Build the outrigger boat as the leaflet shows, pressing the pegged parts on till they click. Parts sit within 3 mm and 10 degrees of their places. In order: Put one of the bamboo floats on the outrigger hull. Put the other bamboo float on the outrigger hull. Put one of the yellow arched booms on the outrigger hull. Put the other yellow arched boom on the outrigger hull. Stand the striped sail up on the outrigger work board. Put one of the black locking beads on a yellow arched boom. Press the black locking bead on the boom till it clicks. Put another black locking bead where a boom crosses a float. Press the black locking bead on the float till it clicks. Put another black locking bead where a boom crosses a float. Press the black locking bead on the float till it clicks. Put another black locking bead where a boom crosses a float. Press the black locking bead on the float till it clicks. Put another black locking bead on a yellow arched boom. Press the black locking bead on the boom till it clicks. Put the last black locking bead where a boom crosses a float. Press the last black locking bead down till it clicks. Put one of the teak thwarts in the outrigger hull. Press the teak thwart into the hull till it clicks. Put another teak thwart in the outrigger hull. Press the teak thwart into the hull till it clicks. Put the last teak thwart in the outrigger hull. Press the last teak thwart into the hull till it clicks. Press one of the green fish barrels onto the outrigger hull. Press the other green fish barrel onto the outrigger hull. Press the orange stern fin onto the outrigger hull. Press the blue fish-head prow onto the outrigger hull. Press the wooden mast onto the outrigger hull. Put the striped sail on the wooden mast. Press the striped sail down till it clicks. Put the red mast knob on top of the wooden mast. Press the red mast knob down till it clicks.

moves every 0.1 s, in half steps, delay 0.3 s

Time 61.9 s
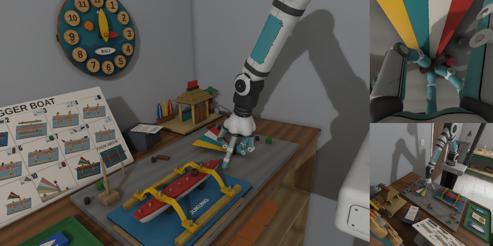C520 R538601448487597518598516487014t500485631i605466636m508512634r491514632l391464632e581456389

R490450503494492502500
R463452511484480505500
R436460518473470508500t500505496i499500501m499494496r501499499l502501501
R423488521467464510500
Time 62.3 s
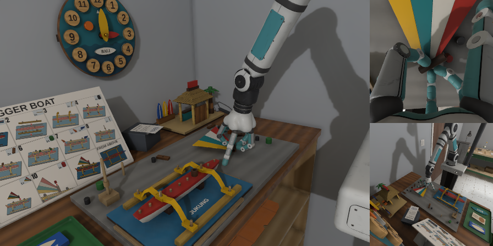C520 R538597448486598517598516488013t500485632i600468640m506511633r492512631l397466638e583454387

R426514518468464511500l502501501
R451530512477476510500l504502502
R479532506489488506500r500498499l505502503
R497520500497494502500l505502503
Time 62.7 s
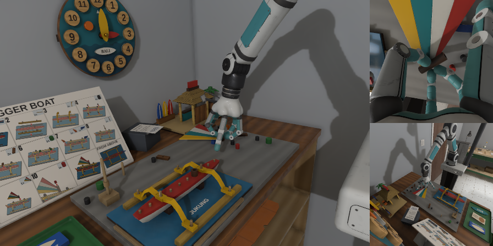C520 R525589450480598497598520504013t500485632i600468640m507511633r492512631l401468640e580458392

R502506499498498501500m500493496l505501503
hold
hold
hold
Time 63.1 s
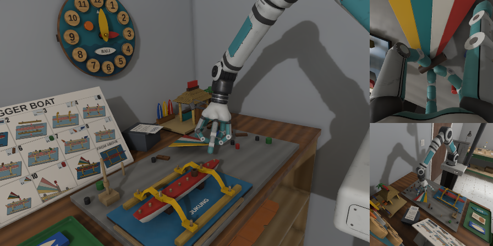C520 R518595452478596483596525515013t500485632i598468641m507511633r492512631l405469643e575466400

hold
R502500499
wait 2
Rt500506495m501493497r499499500
hold
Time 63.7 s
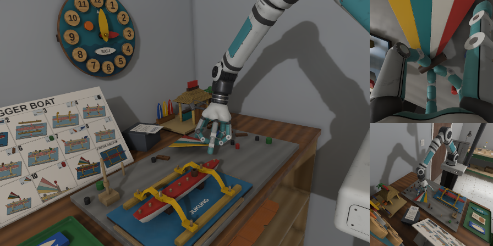C520 R518596452477596483596525514013t500485632i598468641m507511633r492512631l409470645e575466401

R502500499
R502508499503500500500
R502516499506500501500
R502514499507500500500
